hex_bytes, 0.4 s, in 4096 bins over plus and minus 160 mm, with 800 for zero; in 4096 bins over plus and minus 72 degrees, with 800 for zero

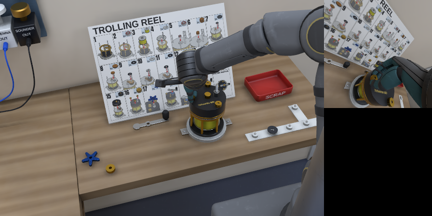R 43 694 740, 0 100 0, 18 0 98, 11, tips 13 27 104, 19 50 105, 6 50 105. Base. Camera 1658, -4 70 71, 100 6 0

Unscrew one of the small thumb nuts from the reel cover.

8027F381580D7F7397FFF800800800800800800800800800800800800
